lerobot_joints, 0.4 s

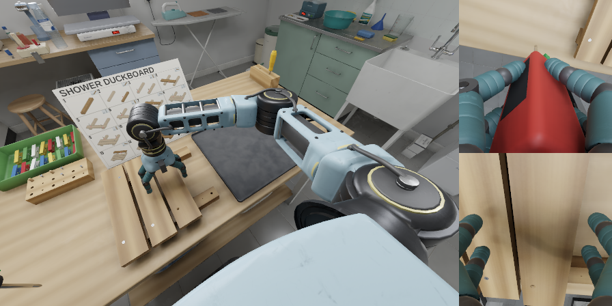R joints 78 23 -85 93 -98 87 -20, 458 -21 80, -2 9 -100, -1 -100 -9, 98, tips 18 -57 131, 19 57 131, -19 57 131, -19 -57 131. L joints 106 79 -77 132 -69 109 -22, 328 280 261, 0 0 -100, 20 -98 0, 15, tips 22 15 129, 19 -16 130, -19 -15 129, -19 18 130. Torso joints 741. Base. Head -34 52. Camera 117 -40 554, 52 -35 -78, -56 -83 0
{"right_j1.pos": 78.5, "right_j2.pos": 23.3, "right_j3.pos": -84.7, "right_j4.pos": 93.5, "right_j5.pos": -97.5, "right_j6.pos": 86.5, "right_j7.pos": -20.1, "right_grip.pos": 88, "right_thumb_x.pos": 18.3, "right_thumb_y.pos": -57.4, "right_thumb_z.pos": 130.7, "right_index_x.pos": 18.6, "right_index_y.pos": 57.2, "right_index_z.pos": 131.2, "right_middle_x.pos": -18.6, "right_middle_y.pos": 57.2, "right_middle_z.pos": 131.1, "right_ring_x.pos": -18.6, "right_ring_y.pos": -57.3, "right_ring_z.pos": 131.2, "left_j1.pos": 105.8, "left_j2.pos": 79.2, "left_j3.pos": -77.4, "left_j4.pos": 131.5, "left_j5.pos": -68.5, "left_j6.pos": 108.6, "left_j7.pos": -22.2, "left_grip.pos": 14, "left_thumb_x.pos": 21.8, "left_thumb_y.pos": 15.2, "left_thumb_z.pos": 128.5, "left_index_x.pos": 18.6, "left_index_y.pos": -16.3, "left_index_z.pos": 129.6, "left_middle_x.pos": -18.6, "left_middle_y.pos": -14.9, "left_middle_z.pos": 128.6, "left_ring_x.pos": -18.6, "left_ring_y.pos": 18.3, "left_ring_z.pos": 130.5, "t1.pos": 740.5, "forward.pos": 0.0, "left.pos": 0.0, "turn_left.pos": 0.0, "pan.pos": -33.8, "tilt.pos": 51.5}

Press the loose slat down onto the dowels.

{"right_j1.pos": 78.9, "right_j2.pos": 25.4, "right_j3.pos": -85.4, "right_j4.pos": 101.2, "right_j5.pos": -98.1, "right_j6.pos": 88.4, "right_j7.pos": -14.2, "right_grip.pos": 63, "right_thumb_x.pos": 18.3, "right_thumb_y.pos": -40.4, "right_thumb_z.pos": 130.7, "right_index_x.pos": 18.6, "right_index_y.pos": 43.6, "right_index_z.pos": 131.3, "right_middle_x.pos": -18.6, "right_middle_y.pos": 42.4, "right_middle_z.pos": 131.2, "right_ring_x.pos": -18.6, "right_ring_y.pos": -42.9, "right_ring_z.pos": 131.2, "left_j1.pos": 105.9, "left_j2.pos": 79.1, "left_j3.pos": -77.4, "left_j4.pos": 131.5, "left_j5.pos": -68.4, "left_j6.pos": 108.7, "left_j7.pos": -22.1, "left_grip.pos": 0, "left_thumb_x.pos": 18.8, "left_thumb_y.pos": -15.8, "left_thumb_z.pos": 109.5, "left_index_x.pos": 17.6, "left_index_y.pos": 26.7, "left_index_z.pos": 97.6, "left_middle_x.pos": -19.6, "left_middle_y.pos": 28.1, "left_middle_z.pos": 90.6, "left_ring_x.pos": -19.6, "left_ring_y.pos": -26.7, "left_ring_z.pos": 98.5, "t1.pos": 740.6, "forward.pos": 0.0, "left.pos": 0.0, "turn_left.pos": 0.0, "pan.pos": -33.8, "tilt.pos": 51.5}
